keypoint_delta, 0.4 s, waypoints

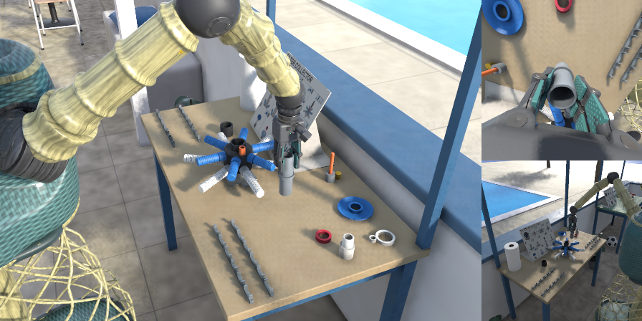R 125 791 1136, 0 100 0, -93 0 -36, 38. Base. Camera 1775, -1 57 82, 100 2 0

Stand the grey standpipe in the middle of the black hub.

R425402590464501487535501514 B500500500
